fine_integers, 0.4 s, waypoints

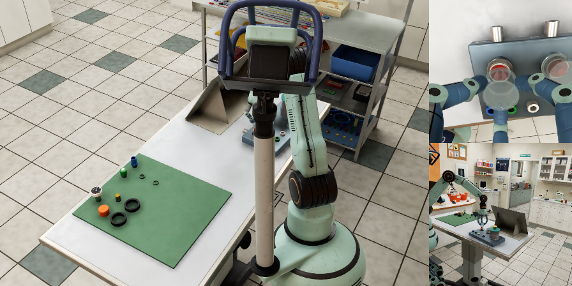R 475 -141 115, -1 0 -100, -20 -98 0, 35, tips 0 -25 147, 23 14 146, -22 13 147. Base. Camera -721 733 1225, 67 -37 -64, -49 -87 0
47538,-14144,11453,31222,-3185,-109,3548,0,-2538,14659,2281,1360,14642,-2183,1279,14705,0,0,0

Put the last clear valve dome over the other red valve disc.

47444,-14003,10630,31225,-2928,-106,2094,0,-1730,14432,1299,896,14311,-1128,579,14269,16,-45,1
